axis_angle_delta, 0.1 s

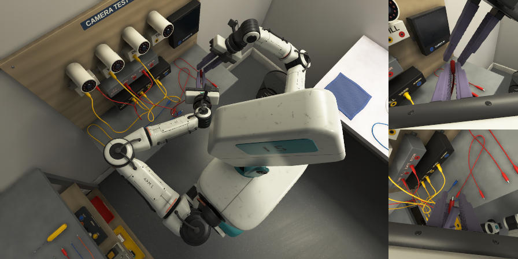R 468 -221 264, 39 42 -82, -58 -58 -57, 26. L 450 -193 256, 66 -65 -37, -71 -71 -1, 10. Base. Camera 107 223 1038, 22 -27 -94, -69 -72 4

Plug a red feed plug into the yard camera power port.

right position: -0.4 -1.3 1.0
left position: 0.0 0.0 0.0; rotation: -0.16 0.48 -0.86 0.1; gripper: 0.0
